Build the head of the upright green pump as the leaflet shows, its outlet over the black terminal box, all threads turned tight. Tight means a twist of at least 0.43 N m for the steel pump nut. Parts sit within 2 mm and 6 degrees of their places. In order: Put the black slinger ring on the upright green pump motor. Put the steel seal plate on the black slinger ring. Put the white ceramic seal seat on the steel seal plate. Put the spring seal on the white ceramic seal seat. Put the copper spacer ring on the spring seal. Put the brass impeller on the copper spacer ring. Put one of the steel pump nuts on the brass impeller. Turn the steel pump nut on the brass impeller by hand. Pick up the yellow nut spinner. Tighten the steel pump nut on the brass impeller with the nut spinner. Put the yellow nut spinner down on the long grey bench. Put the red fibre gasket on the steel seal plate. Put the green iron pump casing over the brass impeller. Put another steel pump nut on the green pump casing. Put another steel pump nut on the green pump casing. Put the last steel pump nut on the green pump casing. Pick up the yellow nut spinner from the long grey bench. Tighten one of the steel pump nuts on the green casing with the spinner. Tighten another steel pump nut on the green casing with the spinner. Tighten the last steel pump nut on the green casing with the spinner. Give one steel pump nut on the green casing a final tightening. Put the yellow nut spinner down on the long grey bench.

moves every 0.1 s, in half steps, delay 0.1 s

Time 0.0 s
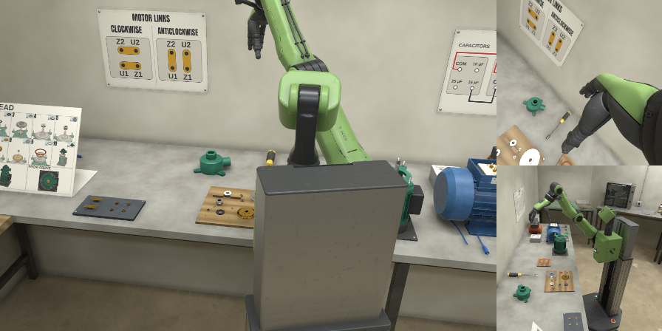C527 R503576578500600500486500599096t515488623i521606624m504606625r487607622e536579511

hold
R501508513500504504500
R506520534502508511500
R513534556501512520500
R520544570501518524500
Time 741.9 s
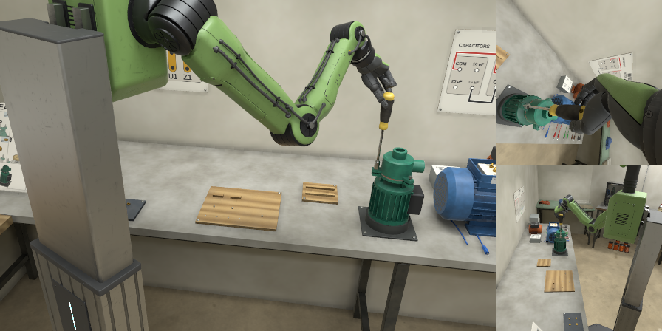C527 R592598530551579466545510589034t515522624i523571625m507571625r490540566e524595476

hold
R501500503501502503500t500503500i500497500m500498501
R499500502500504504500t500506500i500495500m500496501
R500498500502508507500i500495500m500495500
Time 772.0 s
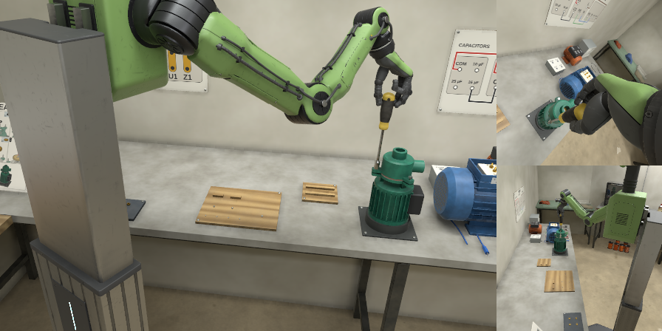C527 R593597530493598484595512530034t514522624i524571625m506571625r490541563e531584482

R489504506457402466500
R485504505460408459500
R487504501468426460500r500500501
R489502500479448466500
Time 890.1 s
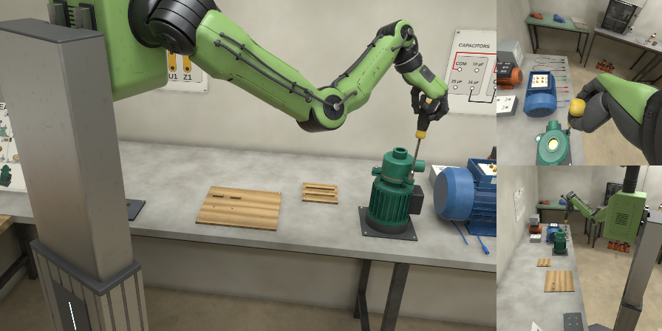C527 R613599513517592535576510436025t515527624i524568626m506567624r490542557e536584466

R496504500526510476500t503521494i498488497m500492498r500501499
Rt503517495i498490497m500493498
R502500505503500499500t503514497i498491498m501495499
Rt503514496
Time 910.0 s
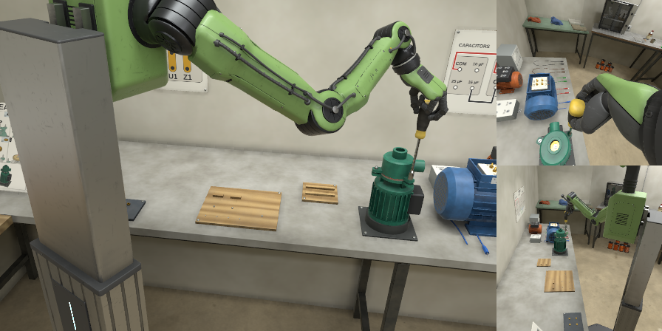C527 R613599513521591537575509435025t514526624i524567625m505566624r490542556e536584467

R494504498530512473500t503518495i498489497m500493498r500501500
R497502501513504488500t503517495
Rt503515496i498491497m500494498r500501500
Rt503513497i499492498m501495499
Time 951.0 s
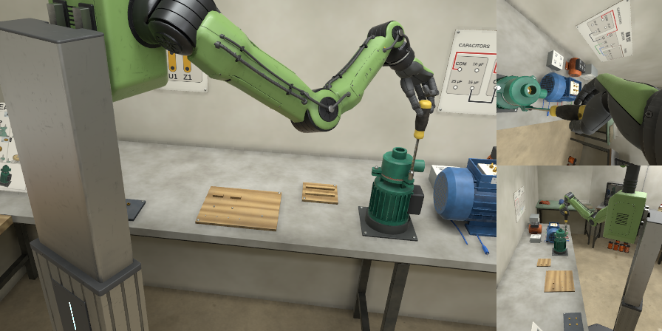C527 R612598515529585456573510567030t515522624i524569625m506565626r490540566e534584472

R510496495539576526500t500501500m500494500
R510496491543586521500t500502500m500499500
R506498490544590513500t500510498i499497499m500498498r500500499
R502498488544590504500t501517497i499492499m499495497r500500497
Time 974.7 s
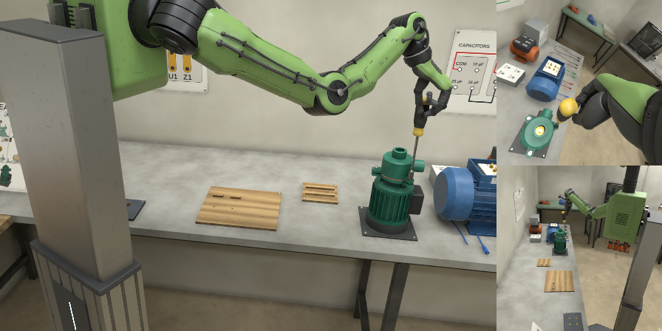C527 R613598514494599514592511462004t515536623i524559625m506551625r490540565e539576475

R488504491554568461500i500496500
R488506491551546457500t500505500i500496500
R490504492543524461500t500505500i500496500
R494502498525510475500t500505500i500495500
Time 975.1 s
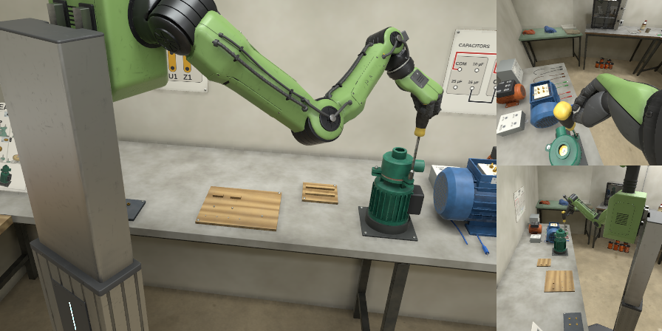C527 R612598513531584544572510431000t515539624i524555625m506551625r490540566e534587462

R497502501510502491500t501504499i500498500m500498499
Rt501512496i499495498m500494497r500500497
Rt502519492i498492496m499491495
Rm499491495
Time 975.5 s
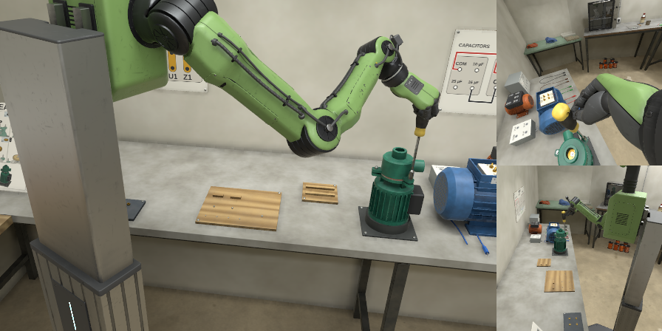C527 R612599513538578550571510430000t515543624i524551625m507550625r490540565e532590455

Rt501506496i500501499m500501498
Rt500484501i500519502m500515501r500500502
Rt500470502i501524502m501526501r500500503
Rt499469502i500524501m500528501
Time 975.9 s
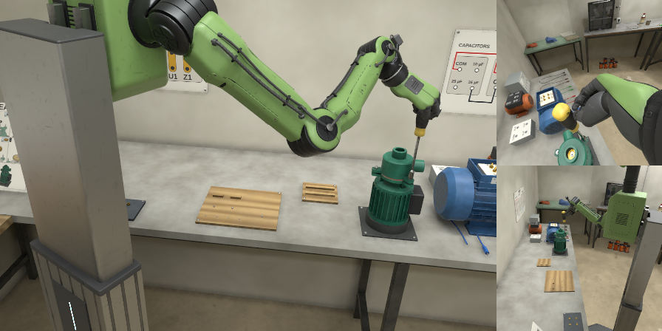C527 R612598513538578549571510430007t516538623i524561626m506558625r490540564e532590456

Rt500480500i499516499m500519500
hold
hold
Rt500499500
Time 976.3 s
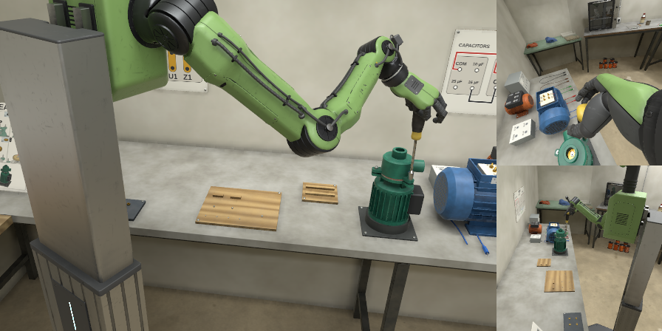C527 R612599513538578549571510430055t515512624i524582625m507582625r490540566e532590456

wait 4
R500498500
hold
hold
hold
R496498499488496508500
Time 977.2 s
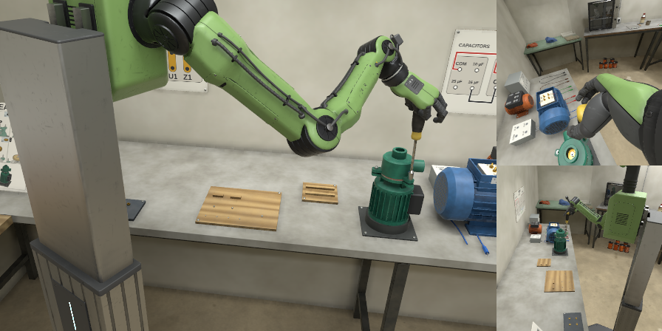C527 R612598513538578549571510430056t515511624i524582625m507582625r490540566e532590456

R494496498479490516500
R496494500475486516500
R497496501475482516500
R500496500475480514500
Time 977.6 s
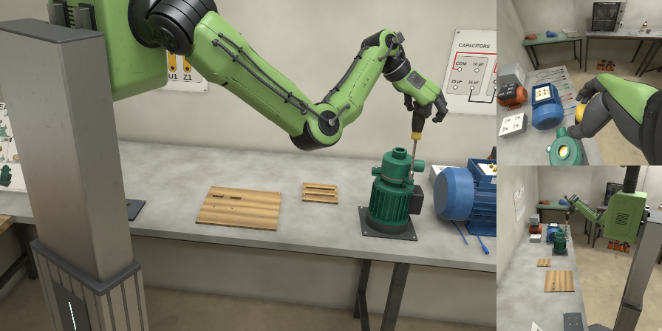C527 R611598512529586541574507433056t515511624i524582625m507582625r490540566e533588460

R500496500477478510500
R500496500477476509500
R497498501477476509500
R497498501480476507500
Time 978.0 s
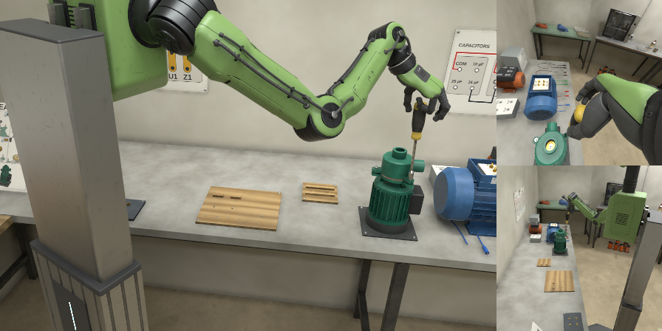C527 R611598512516594529583503445056t515511624i524582625m507582625r490540566e535585464

R496498500481476505500
R496498500489484502500
hold
hold
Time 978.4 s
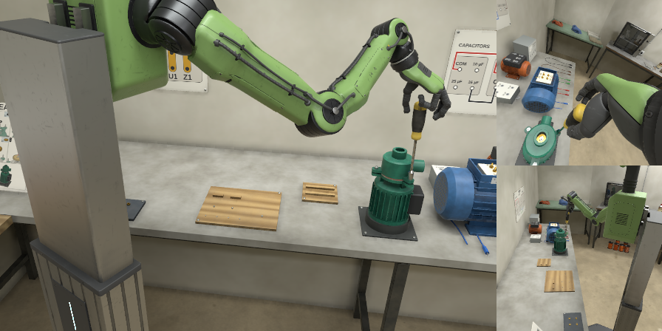C527 R610598512508598519591501458056t515511624i524582625m507582625r490540566e536584466

hold
Rt500505500i500495500m500495500
hold
Rt500505500i500495500m500495500
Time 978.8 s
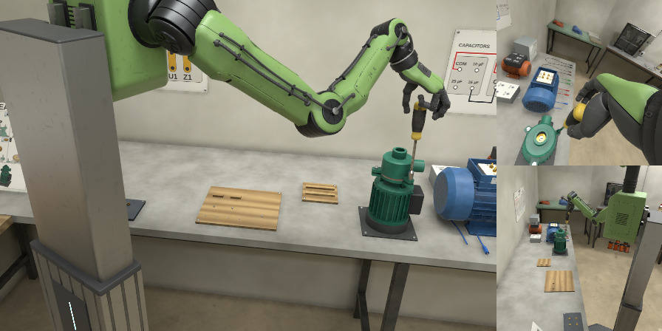C527 R610598512508598519591500459051t515514624i524580625m507580625r490540566e536584465

Rt500504500i500495500m500495500
Rt500504500i500495500m500495500
Rt500504500i500495500m500495500
Rt500504500i500495500m500495500
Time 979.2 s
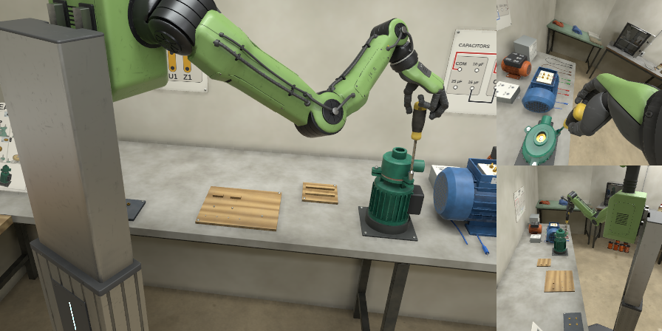C527 R610598512508598519591500459040t515519624i524573625m507574625r490540566e536584465

Rt500504500i500495500m500495500
Rt500504500i500495500m500495500
Rt499504500i500495500m500495500
Rt499501500i500495500m500497500
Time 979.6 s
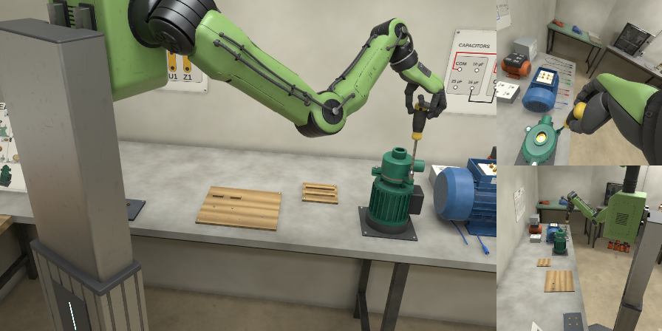C527 R610598512508598519591500459030t516523625i524567625m507568626r490540566e536584465

Rt499500500i500495500m500500499
Ri500495500
Rt500507499i500499499m500497499
Rt501514497i499497498m500493498r500500498
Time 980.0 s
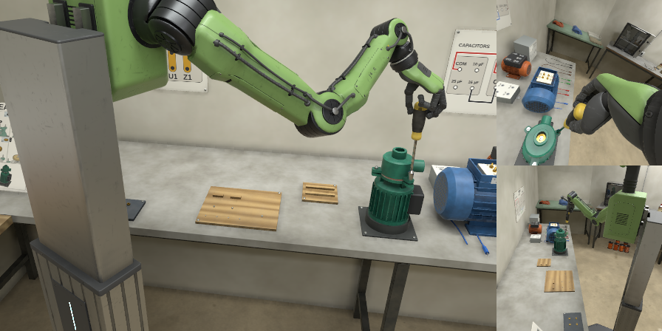C527 R610598512508598519591500459029t515521625i524563626m507567625r490540566e536584465

Rt502516496i499496498r500500497
Rt502514497i499494499m499493498r500500497
Rt501513497r500500497
Ri499493498m499492498r500500497
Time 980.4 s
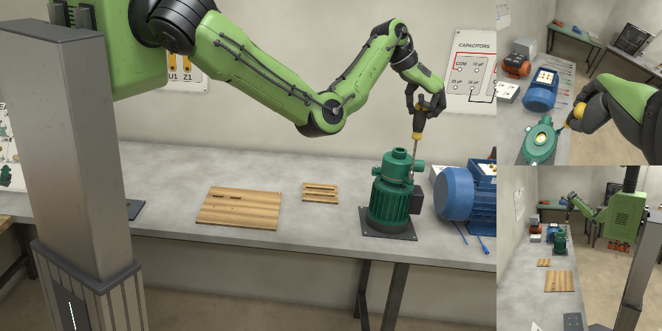C527 R610598512508598519591500459026t515524624i524564625m506567625r490540563e536584465

Rr500500497
Rt501514497r500500497
R502498501t501515496r500501497
R503498503500498500500m500492497
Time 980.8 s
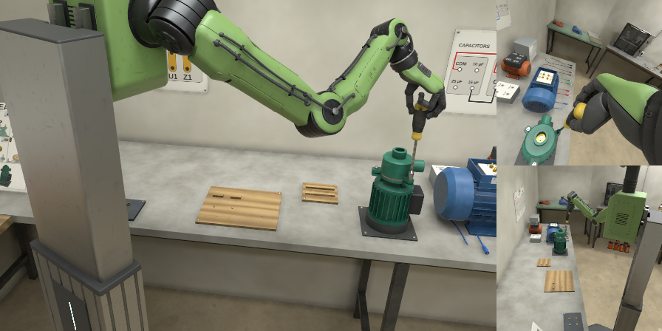C527 R610598512508598519591500459026t515524624i524563625m506566625r490541559e536584465

R506498507t501516496r500501498
R510498508500496500500
R510498508500496500500i499493498r500501498
R507498509500496500500
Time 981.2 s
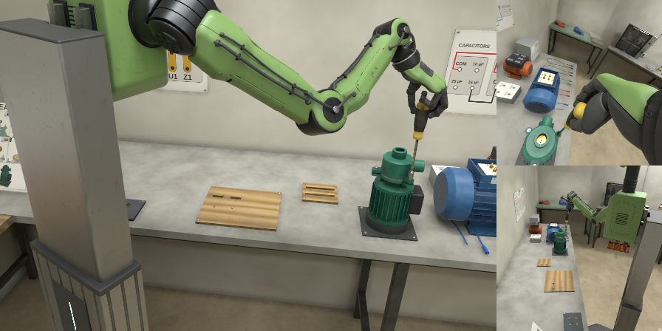C527 R611598513508598519592500460025t515524624i524563625m506566625r490542557e536583466

R506498507t500517496m500491497r499501499
hold
hold
Rt500518496i499492498
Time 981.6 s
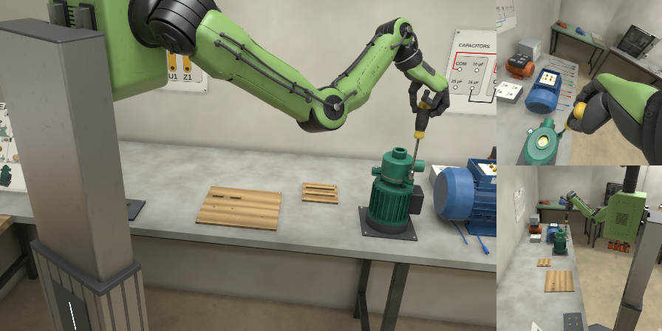C527 R613597514507598519592501462025t515524624i524563625m506566625r489543556e537582468

hold
R499500502500498500500t500511498i499495499m500494498
R499500502497496501500t500503499i500499499m500498499
R501500503493490502500t500499500i500501500m500501500
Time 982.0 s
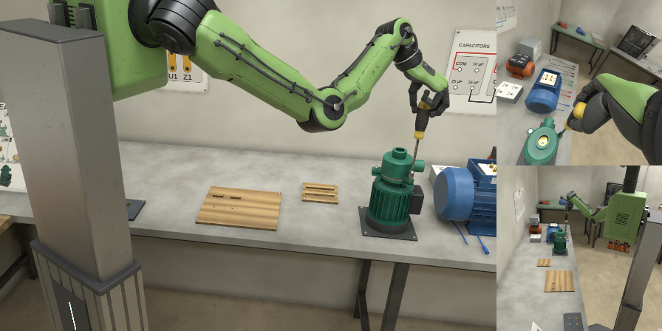C527 R612598514507598519593501462026t515524625i524564626m506566625r489543556e537582468

R501500503486482503500t500498500i500502500m500502500
R503500503478468507500t500497500i500504500m500503500
R502500507466450506500m500503500
R501500509457434505500t500499500i500505500m500503500r500499502
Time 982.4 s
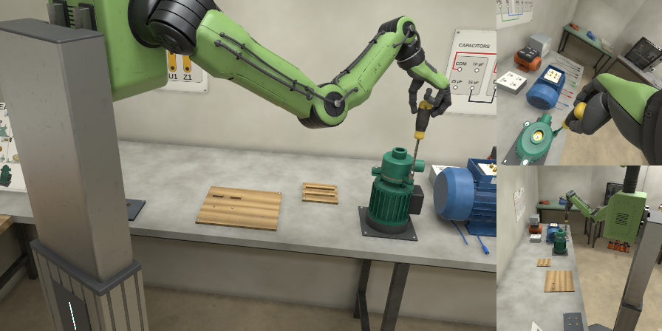C527 R613598514501600507598500479032t515521625i524567625m506569625r489543556e537581470

R499500508455428500500t500501500r500499505
R497500507457430494500r500499505
R493502506462438492500r501499506
R493502506471452491500t500501500r501499505
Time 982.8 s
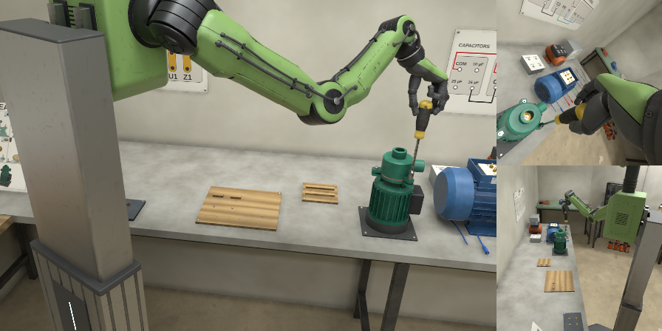C527 R613598514507597477596500529035t515521625i524571625m506571626r489541560e537580472

R497500503483474494500
R499500502r500500502
hold
R500502500500500500500r500500501
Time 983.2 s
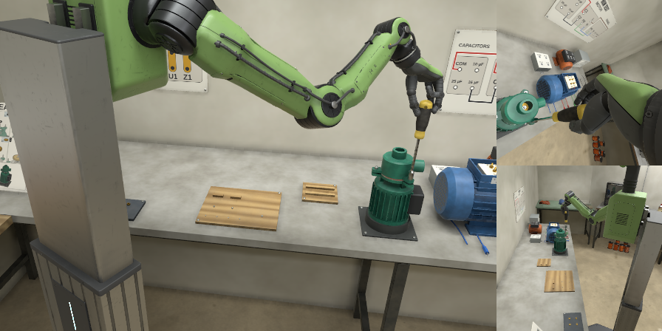C527 R612598514515594469590500544034t515522625i524571625m506571626r490541565e536582472

R499500502t500506500i500495500m500495500
hold
Ri500494500m500494500
R500500500i500498499m500498499
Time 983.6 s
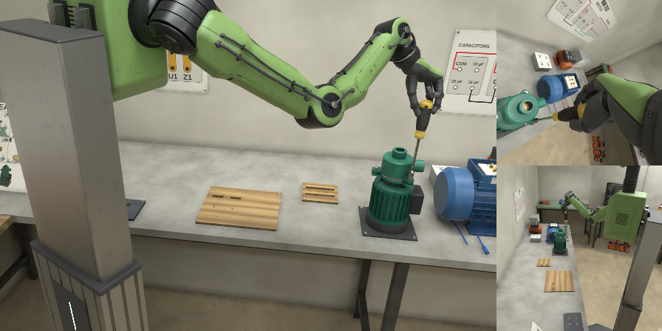C527 R612598515515594469590500545029t515524625i524567626m506569626r490541566e536582472

Rt501520494i499492497m500491496r500500499
Rt503535486i498485495m499484493r500500497
R500500500502502501500t505542480i497480493m499479491
R500498500506508502500t505540482r500500497
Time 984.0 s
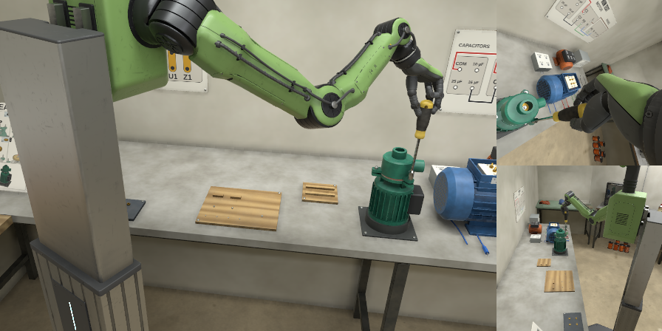C527 R613598515515594469590500544025t515527624i524566625m506568625r490541564e536582472

R501500498509516504500t503532488i497484495m499482493r500500497
R501500496513522505500t502528490i498486496m499484494
R501500496515526506500t503529489r500500497
R503500499518526505500
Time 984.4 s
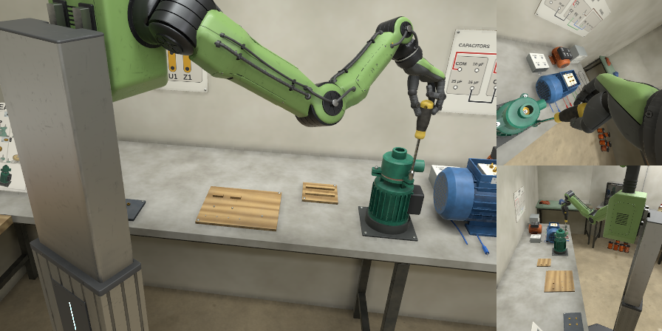C527 R613598514508597476595500531025t515527624i524566625m506568626r490541560e537581472

R503502499518528505500r500501497
R501502498516528504500
R501500498516528502500t503532488i497484495m500482493r500501498
R501500498516528502500t504536485i497482494m500480492r500501499
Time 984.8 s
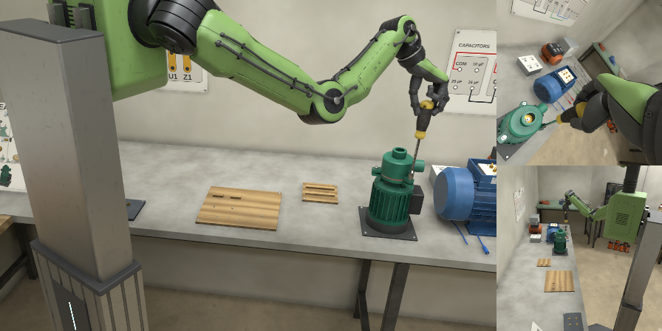C527 R613598514502599486599500514025t515527624i524566625m506568625r490542557e537580472

R501502498516526502500t504536484
R502502501515522501500m499481492r499501499
R502502501511516500500t503530488i498486495m499484494
R501502503506510500500t504534486i498484494m499482493
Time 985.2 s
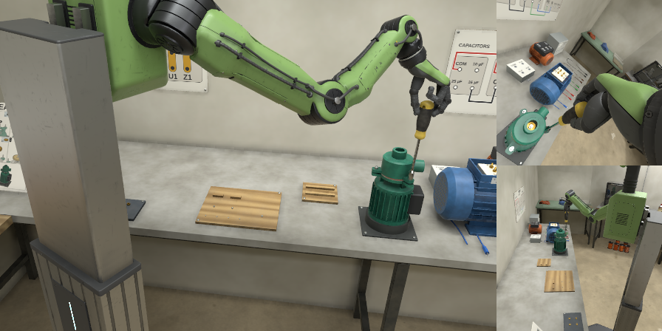C527 R613598514500600496600500496025t515527624i524565625m506568625r490543556e538580472

Rt505538483i497482493m500481492
Rt506541481i497481493m500480492
hold
R500500504503502499500
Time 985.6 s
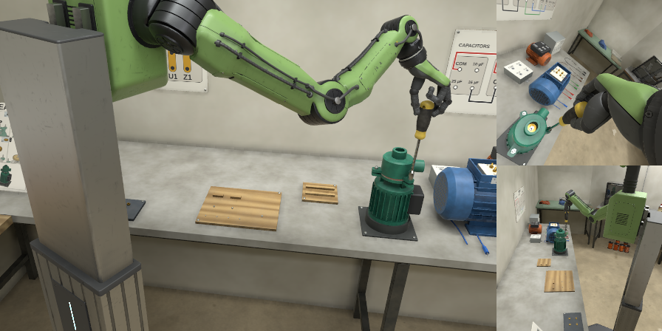C527 R613598514499600497600501493024t514527624i524565625m507568625r489543556e538580471

R500500504507508498500
R499502502511514498500t506540481m498480492
R499502502511518498500t505533487i497486495m498483494
R499502502511518498500t506535486i497485495
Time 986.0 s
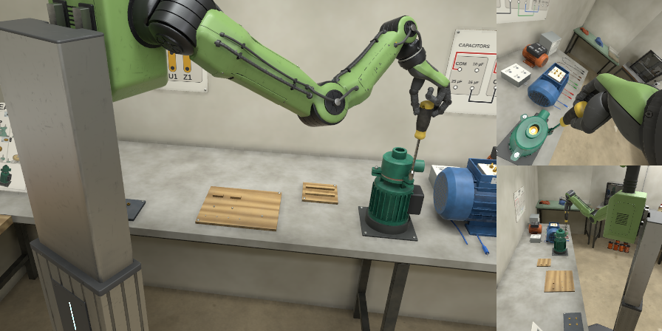C527 R613598513501600502599500486024t514527624i524565625m506568625r489543556e537580471

R501502503t507538483i497482493m500481493
Rt507541481i497481492m500480492
Ri497480492
hold
Rt504528490i498487496m500486496
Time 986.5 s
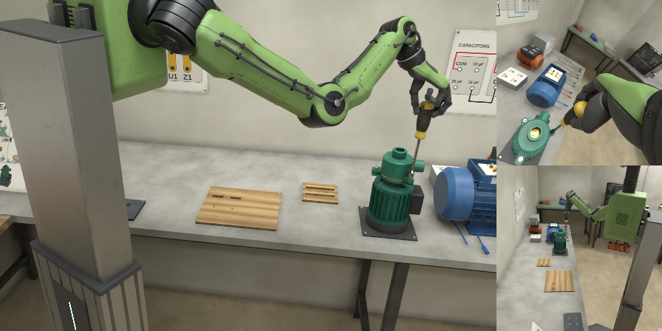C527 R613598513501600506598500480024t514527624i524565625m505568624r489543556e537581470

R502500507499496502500t501507498i499497499m500497499
R502500507495490502500t500499500i500501500m500501500
R502502507488480504500t500498500i500503500m500502500
R502500507481468505500t500498500i500504500m500503500
R501498509468450505500t500495500i500504500m500504500r500500501
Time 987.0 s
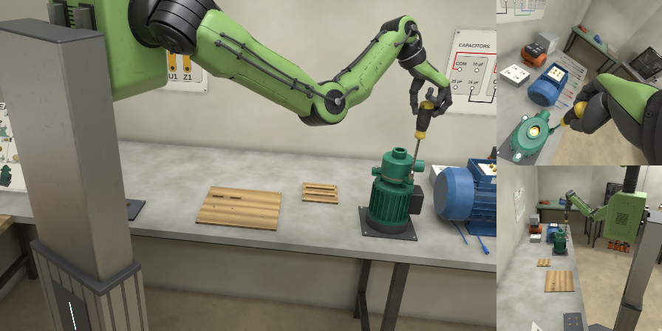C527 R613598514499600499599501490029t515524624i524567625m505570625r489543556e538579472

R498498510461434502500t500496500m501504501r500499505
R496498511456424498500t500498500i500502500m501502501
R493502508453422493500t500501500m501498500r501499505
R491504507454424485500r501499505
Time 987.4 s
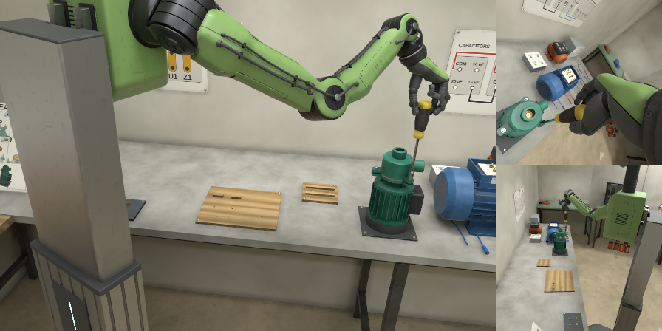C527 R613598515503597475595505530037t514521624i524571625m506574625r489542560e538579474

R490504505457428477500m500498500r500499505
R490504503464440476500
R493504502474454479500r500499502
R497500503485476488500
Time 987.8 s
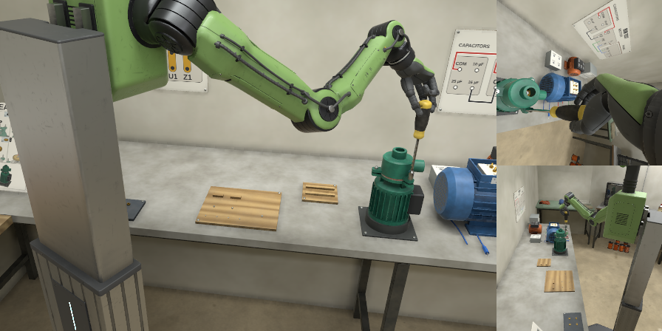C527 R612598515534583456570509571035t515522624i524571625m506571625r490541565e534585471

R499500502
hold
hold
R500500500501502503500t500505500i499495500m500496500
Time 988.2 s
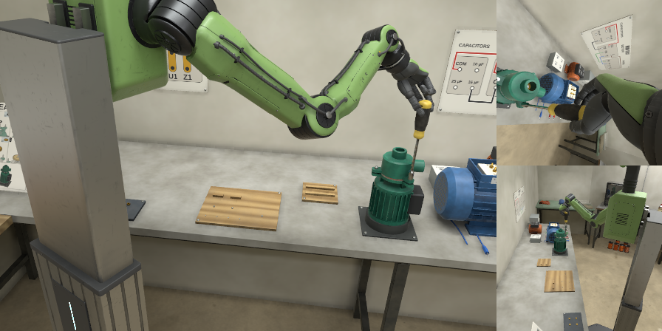C527 R612598515543578455563510577035t515522624i524571625m506571625r490540566e533587469

R500498500503504503500m500495500
R500498500504508506500t500505500i500494500m500495500
R502498501507514509500t501500500i500499500m500495500
R504498500513528516500m500495500
